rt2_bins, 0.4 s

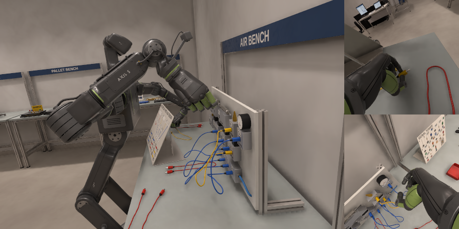R 409 -440 415, 44 54 -72, 46 -82 -34, 14, tips 17 27 106, 17 67 108, 6 44 74, -10 40 66, -21 39 60. L 284 526 25, -12 23 -97, 95 31 -5, 1, tips 18 -34 106, 18 -57 108, 6 -43 66, -10 -41 59, -21 -40 53. Base. Camera 307 -1061 554, -2 97 -25, 99 -1 -11

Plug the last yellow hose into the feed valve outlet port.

0 128 128 128 128 128 128 218 128 128 128 128 128 128 128 128 128 128 128 128 128 128 128 163 92 161 137 121 62 255 128 132 129 128 126 129 128 128 126 128 127 126 128 127 127 128 128 128
